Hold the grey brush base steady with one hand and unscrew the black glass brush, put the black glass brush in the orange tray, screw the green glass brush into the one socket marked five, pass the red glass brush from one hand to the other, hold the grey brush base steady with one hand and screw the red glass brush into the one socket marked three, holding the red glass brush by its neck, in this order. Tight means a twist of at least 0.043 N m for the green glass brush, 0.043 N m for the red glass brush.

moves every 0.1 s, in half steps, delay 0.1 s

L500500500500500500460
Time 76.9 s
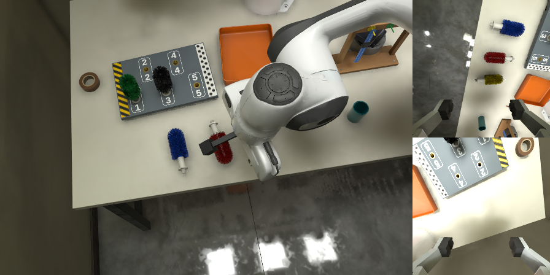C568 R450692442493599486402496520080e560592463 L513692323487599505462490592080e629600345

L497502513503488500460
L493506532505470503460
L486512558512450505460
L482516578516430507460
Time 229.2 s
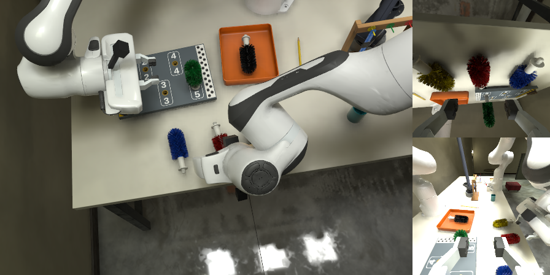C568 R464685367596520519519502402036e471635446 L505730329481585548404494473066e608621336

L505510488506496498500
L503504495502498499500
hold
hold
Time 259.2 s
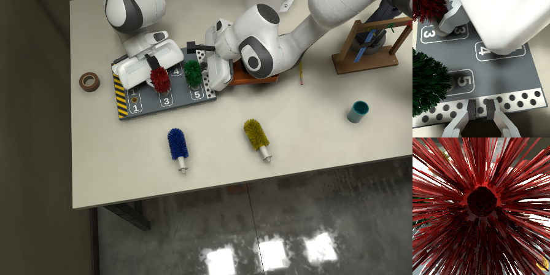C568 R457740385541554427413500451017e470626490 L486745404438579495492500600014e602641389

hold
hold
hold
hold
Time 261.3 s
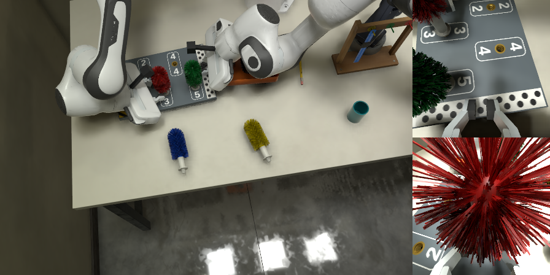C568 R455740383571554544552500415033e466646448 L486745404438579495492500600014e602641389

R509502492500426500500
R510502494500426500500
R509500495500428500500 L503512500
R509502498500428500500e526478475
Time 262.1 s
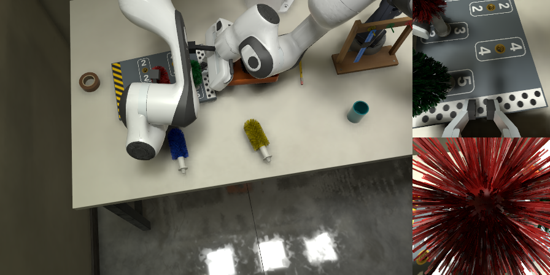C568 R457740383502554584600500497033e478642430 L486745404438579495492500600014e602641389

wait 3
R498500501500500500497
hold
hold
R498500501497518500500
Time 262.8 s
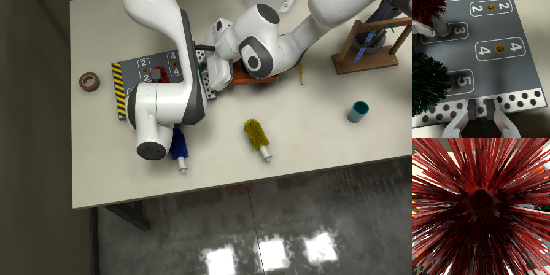C568 R458740383497553585600500504017e479641430 L486745404438579495492500600014e602641389

R498500501497536500500
R497500503500550500500
R498500501500560500500e474530519
R498500501500564500500
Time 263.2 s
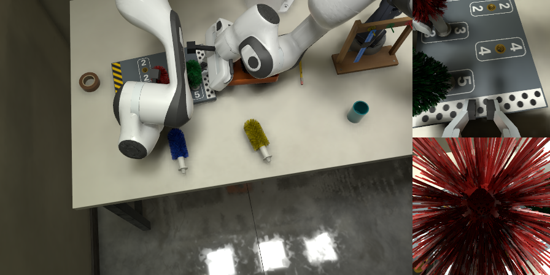C568 R457740383517554583598500480017e477644431 L486745404438578495492500600014e602642389

R498500501499564498500 L503512500
R498500501499562498500
R500500503500562500500
R500500503500564500500
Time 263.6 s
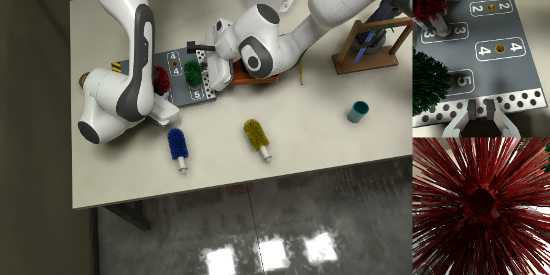C568 R457740384553554565577500437017e471648438 L486745404438578495492500600014e602641389

R500500503500564500500e473486567
R501500502500562500500
R501500502499562498500
R501500502497562500500
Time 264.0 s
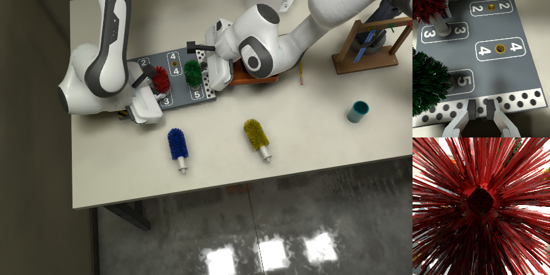C568 R457740384578554533539501408017e465645451 L486745404438579495492500600014e602641389

R501500502500562500500 L504514499
R501500502500562500500e501462570
R501500502500562500500e505462571
R503500503500564500500
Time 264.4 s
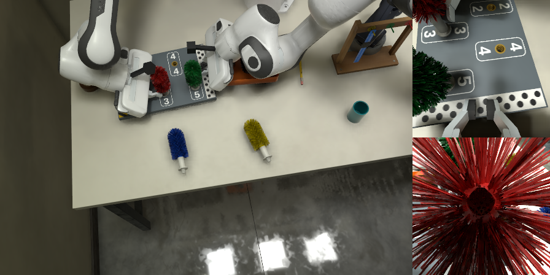C568 R457741384584554493491500400017e465637466 L486745404438578495492500600014e602642389

R501500502500564500500
R503500500500562500500
R503500500500562500500
R503500500500560500500
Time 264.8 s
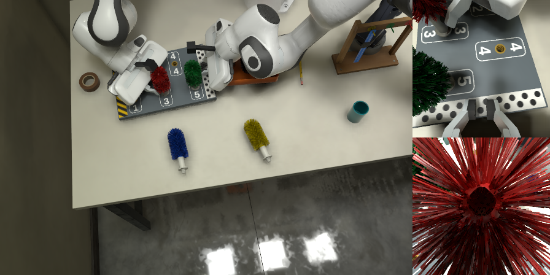C568 R457741385571554454445500416017e468629479 L486745404438578495492500600014e602642389

R503500500500558500500e508496553
R502500499500548500500e501508548
R502500499502534499516e498514535
R500498497502518499500e499510517
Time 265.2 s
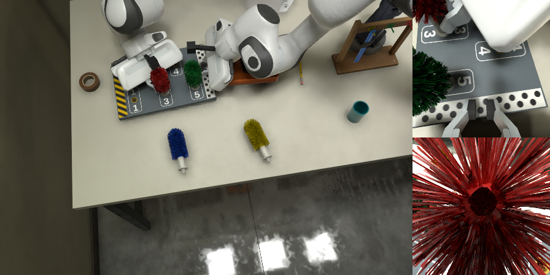C568 R457741385543554428415499448017e470627491 L486745404438578495492500600014e602642389

Re500502503
R502500499
hold
hold
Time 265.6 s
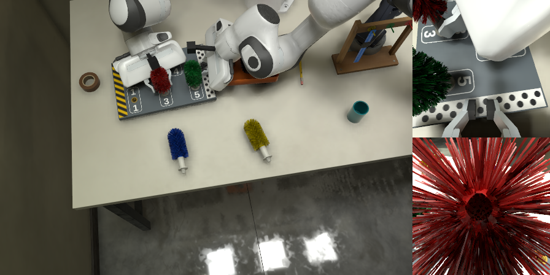C568 R457740385537554425410500455033e469629493 L486745404438578495492500600014e602642389

hold
R497500503500484500500
R494500505500468500500
R491498505500450500500
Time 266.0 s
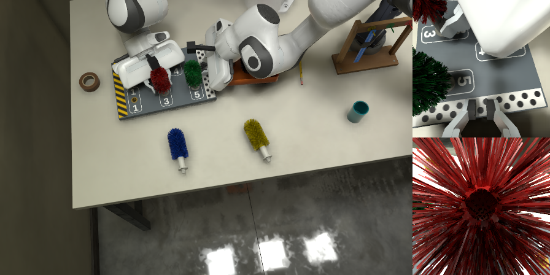C568 R457741385544554428415500448033e470628492 L486745404438578495492500600014e602642389

R491500502500436500500
R493500498500430500500
R496500498500428500500
R498500494500428500500
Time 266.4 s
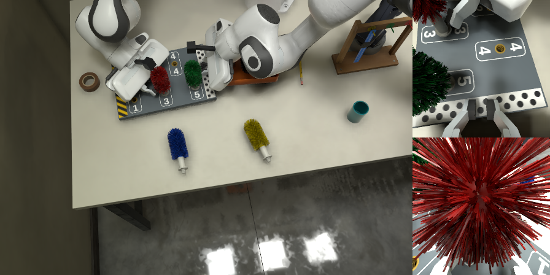C568 R455740385572554456448500414033e468628480 L486745404438578495492500600014e602642389

R498502494500428500500e480550433
R500502494502428499500e485554429
R501502492502428499500e493552423
R502502490500426500500e502550415
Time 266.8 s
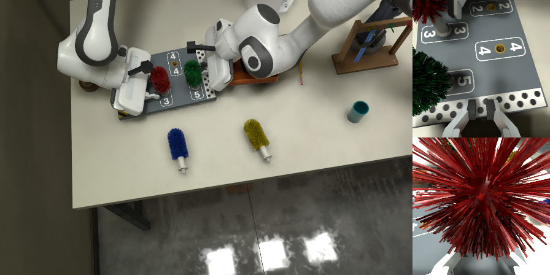C568 R455740385584554500500500400033e464638466 L486745404438578495492500600014e602642389

R504502492500426500500e510544416
R505500491502428499500e519538416
R506500492503426500500e526530419
R506502492501426502500
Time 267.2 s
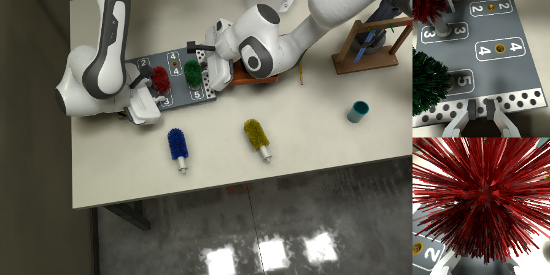C568 R455740383572554544552499415033e466647448 L486745404438578495492500600014e602642389

R506502492500426500500
R508502494502426499500
R509502495501426502500
R508500501501428502500
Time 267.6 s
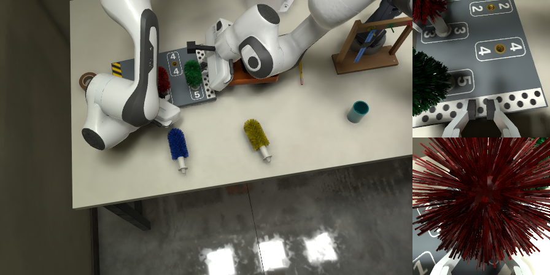C568 R456741382538554575589500455033e473649434 L486745404438578495492500600014e602642389

R508500504500432500500e519468489
R507502505500446500500
R504502507500464500482
R502500506498482501500
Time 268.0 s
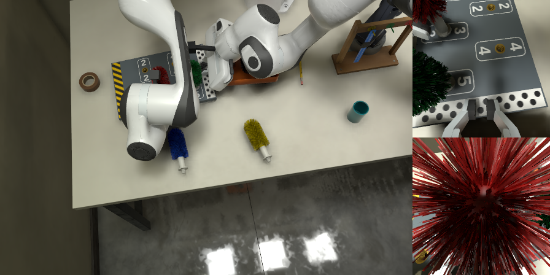C568 R457741383502553584600500498033e478643430 L486745404438578495492500600014e602641389

hold
hold
hold
hold
R500500500500518500497
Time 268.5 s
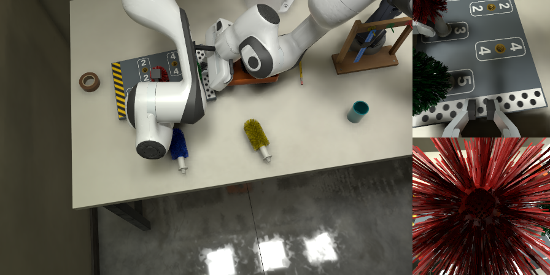C568 R457741384497554584600500503018e478641431 L486745404438578495492500600014e602641389

R500500500500536500500
R500498500499550498500
R498498501499558498500
R498500501500562500500
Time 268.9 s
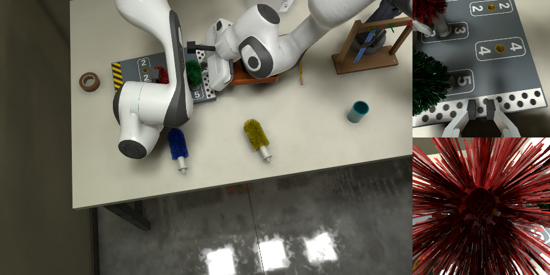C568 R457741384517554582598500480017e476644431 L486745404438578495492500600014e602641389

R498500501500564500500e470520533
R498498501499564498500e468514543
R498498501499562498500e471502550
R500498500499562498500e474492556
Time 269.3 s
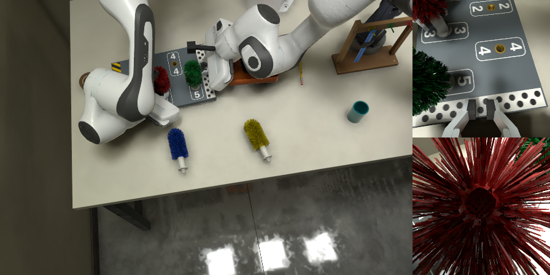C568 R457741384553554565577500436017e471648438 L486745404438578495492500600014e602642389

R500498500499564498500e475484563
R500498503500564500500e478476568
R500500503500562500500
R501500502499562498500
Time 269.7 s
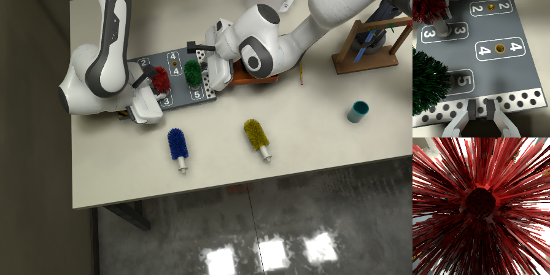C568 R457741384578554533539501408017e465645451 L486745404438578495492500600014e602642389

R501500502497562500500
R501500502498562501500
R501500502500564500500e507462570
R501500502500564500500e510464568
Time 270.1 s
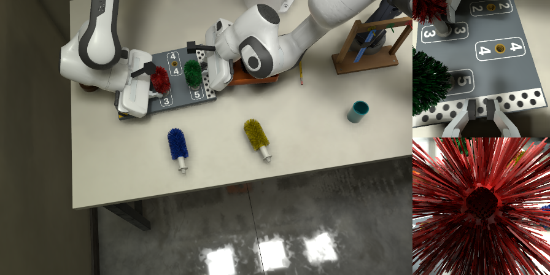C568 R457741384584554493492500400017e464637466 L486745404438578495492500600014e602641389

R501500502500562500500
R501500502500562500500
R501498502500562500500
R501498502500562500500
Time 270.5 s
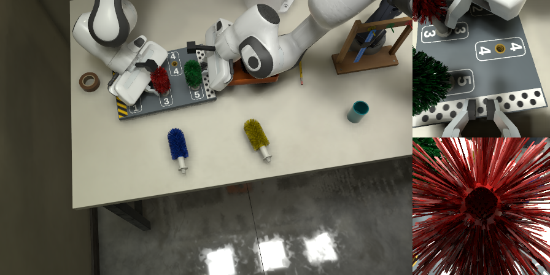C568 R457741385571554454446500416017e467629479 L486745404438578495492500600014e602641389

R503498500500560500500e508496556
R502498499500548500500
R502498499500534500516
R502498499500518500500
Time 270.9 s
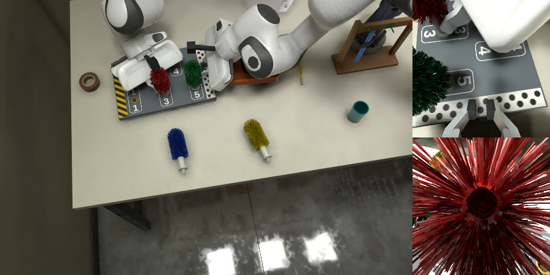C568 R457741385544554428415500448017e469628491 L486745404438578495492500600014e602641389

hold
hold
hold
hold
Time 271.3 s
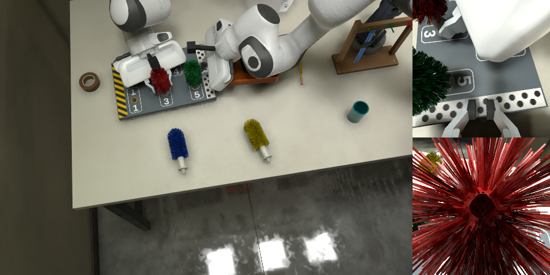C568 R457741385537554424411500455033e469629494 L486745404438578495492500600014e602641389

R497502503500484500500
R494502505500466500500
R491498505500450500500
R491498502500438500500
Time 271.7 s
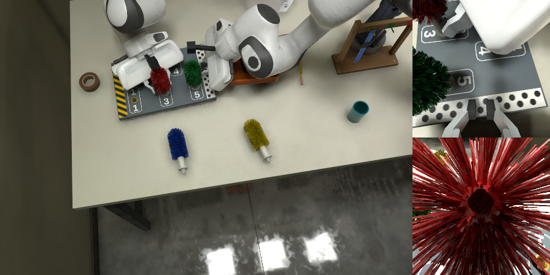C568 R457741385547554430417500444033e469627490 L486745404438578495492500600014e602641389

R493500498502430499500
R497502497502428499500e478536440
R499502496500428500500e478546440
R498502494500428500500e482548432
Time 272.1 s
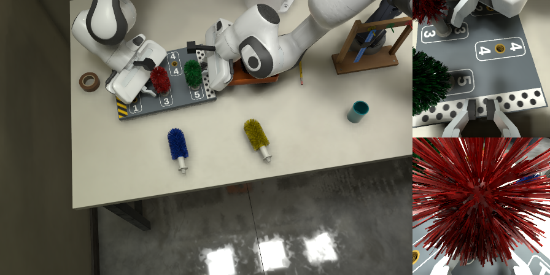C568 R455741385575554461454500411033e466631477 L486745404438578495492500600014e602641389

R499500493500428500500e487550422
R501502492502428499500e494550419
R502502490502428499500e502550415
R505502491500426500500e511546413
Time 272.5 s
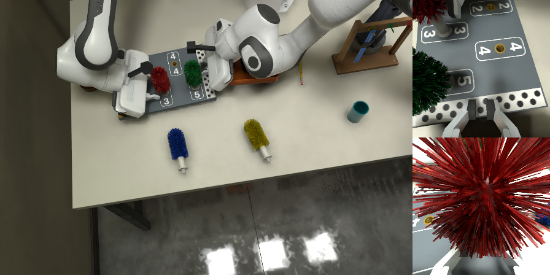C568 R455741384584554506507500400033e464641462 L486745404438578495492500600014e602641389

R505502493500426500500
R506500492502426499500
R506502492502426499500
R508502494501426502500
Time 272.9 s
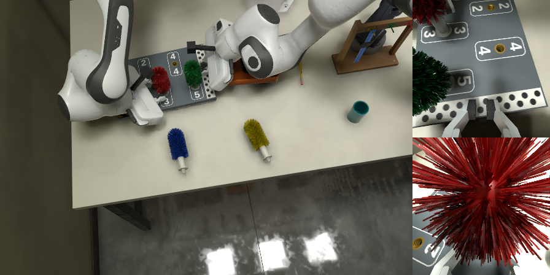C568 R455741383569554549558499419033e467649444 L486745404438578495492500600014e602641389

R509502495501426502500
R508500494500426500500e530488462
R509502498500428500500
R508502504500434500500
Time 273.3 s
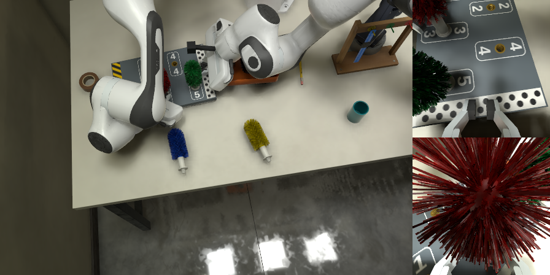C568 R456741382533554578592500461033e474648432 L486745404438578495492500600014e602641389

R508500506500448500500
R505500509500464500482
R502502506500480500500
hold
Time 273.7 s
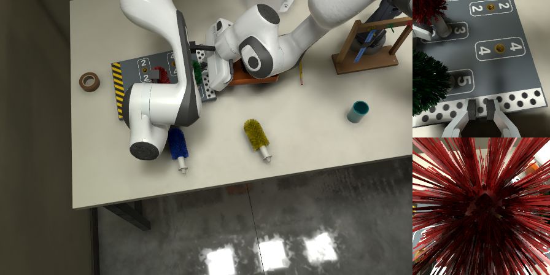C568 R457741384500554584600500500033e478642430 L486745404438578495492500600014e602641389

R500500500
hold
hold
R500500500499518498497
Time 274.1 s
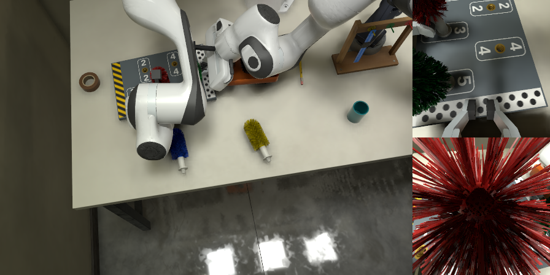C568 R457741384497553585600500503018e479641430 L486745404438578495492500600014e602641389

R500500500499536498500
R498500501499550498500e477528514
R498498501499558498500e473530520
R498498501499562498500
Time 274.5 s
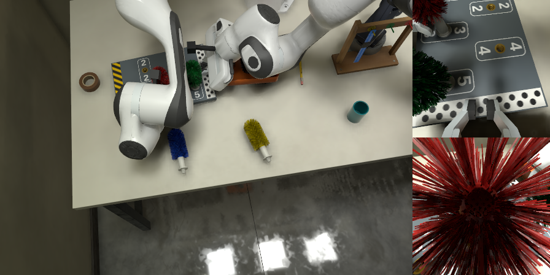C568 R457741384517554583598500480017e476645431 L486745404438578495492500600014e602641389

R498498501499564498500 L502514499
R498498501499564498500
R498498501499562498500
R498500501499562498500e471494558
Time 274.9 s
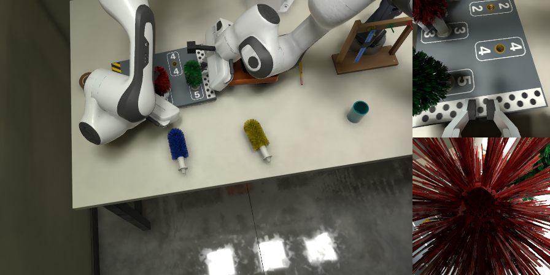C568 R457741384553554565577501437017e471648438 L486745404438578495492500600014e602641389

R498498501499564498500e473488567 L502512499
R500498503499564498500e477478572
R500498503499564498500
R501500502497562500500
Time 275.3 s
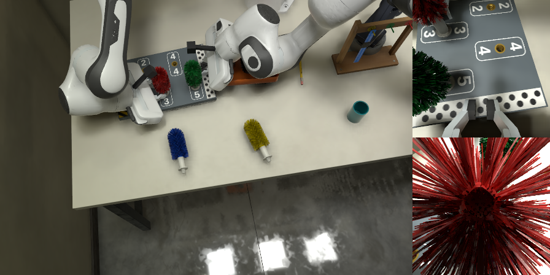C568 R457741384578554533539501408017e465646451 L486745404438579495492500600014e602641389

R501500502498562501500
R501500502500564500500
R501500502500564500500e505462571 L502514499
R503500503500562500500
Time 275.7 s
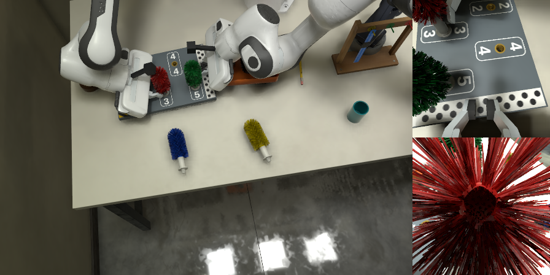C568 R457741384584554493491501400017e464638466 L486745404438579495492500600014e602641389

R503500503500562500500
R501500502498562501500
R501498502500562500500
R503498500500562500500e513484557
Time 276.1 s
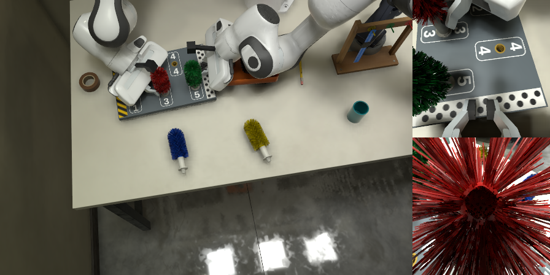C568 R457741385571554454446500416017e467630480 L486745404438579495492500600014e602641389

R503498500500560500500
R503498500500548500500
R502498499500534500516
R502498499502518499500
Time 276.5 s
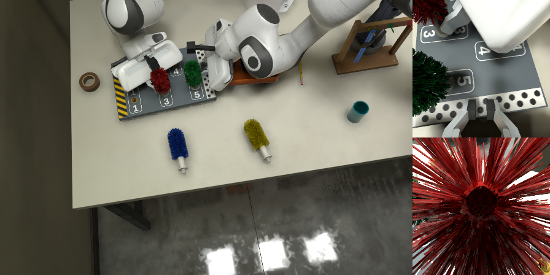C568 R457741385544554428415500448017e469629492 L486745404438579495492500600014e602641389

hold
hold
hold
hold
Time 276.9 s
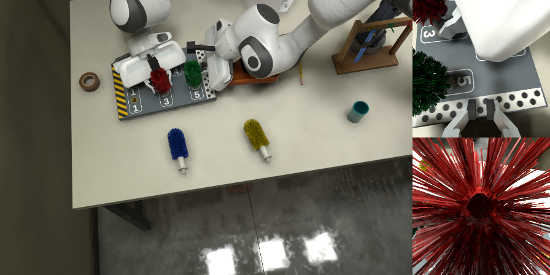C568 R457741385538554425411501455033e469630494 L486745404438579495492500600014e602641389

R497500503498484501500
R494500505498468501500
R491500505500450500500
R493500504500436500500
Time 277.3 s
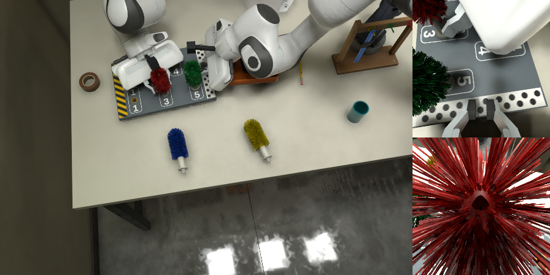C568 R457741385546554430417499445033e469628490 L486745404438579495492500600014e602641389

R493500501500430500500 L503512497
R495502497500430500500e480536441
R499502493500428500500e479544437
R499502493503428500500e482546429
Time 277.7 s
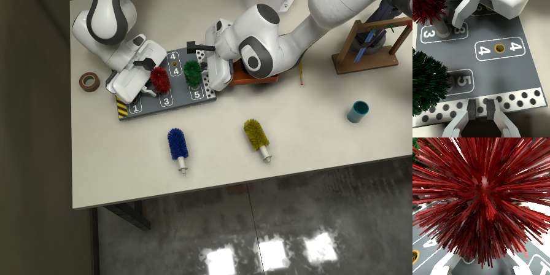C568 R455741385575554461454499411033e466631478 L486745404438579495492500600014e602641389

R499500493503428500500e488548424
R500500494500428500500
R504502492500426500500
R505502491502426499500
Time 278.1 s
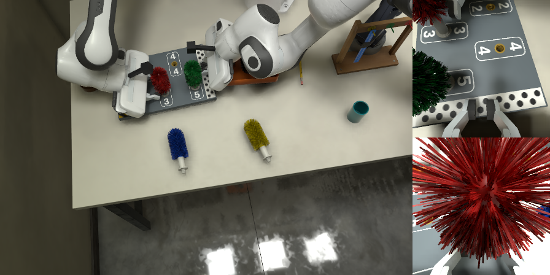C568 R455741385584554506507499400033e464641462 L486745404438579495492500600014e602641389

R505502491502428499500
R504502492500428500500
R506500492500426500500e531524427 L503512500
R508502494503426500500e533514436
